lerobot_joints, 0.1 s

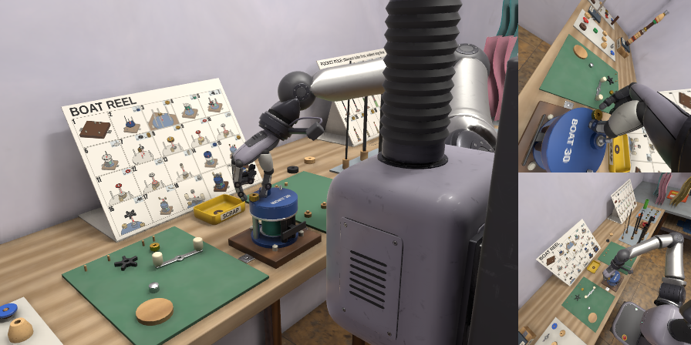R joints 143 64 49 127 -61 -48 -12, 398 -91 110, 0 -1 -100, 46 89 -1, 14, tips 13 21 105, 13 58 105, 5 37 62, -8 34 55. Torso joints 598. Base. Camera -158 409 429, 69 -64 -35, -69 -72 -5
{"j1.pos": 142.8, "j2.pos": 63.6, "j3.pos": 48.6, "j4.pos": 126.7, "j5.pos": -61.3, "j6.pos": -48.2, "j7.pos": -12.3, "grip.pos": 17, "thumb_x.pos": 12.8, "thumb_y.pos": 20.9, "thumb_z.pos": 104.7, "index_x.pos": 13.1, "index_y.pos": 57.6, "index_z.pos": 105.4, "middle_x.pos": 5.3, "middle_y.pos": 36.6, "middle_z.pos": 62.2, "ring_x.pos": -8.2, "ring_y.pos": 33.6, "ring_z.pos": 55.4, "t1.pos": 597.7, "forward.pos": 0.0, "left.pos": 0.0, "turn_left.pos": 0.0}

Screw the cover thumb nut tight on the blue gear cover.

{"j1.pos": 130.3, "j2.pos": 58.8, "j3.pos": 58.1, "j4.pos": 114.0, "j5.pos": -41.5, "j6.pos": -61.6, "j7.pos": -54.1, "grip.pos": 17, "thumb_x.pos": 13.1, "thumb_y.pos": 21.1, "thumb_z.pos": 104.7, "index_x.pos": 13.0, "index_y.pos": 57.5, "index_z.pos": 105.4, "middle_x.pos": 5.3, "middle_y.pos": 36.5, "middle_z.pos": 62.1, "ring_x.pos": -8.2, "ring_y.pos": 33.4, "ring_z.pos": 54.9, "t1.pos": 597.8, "forward.pos": 0.0, "left.pos": -0.1, "turn_left.pos": 0.0}
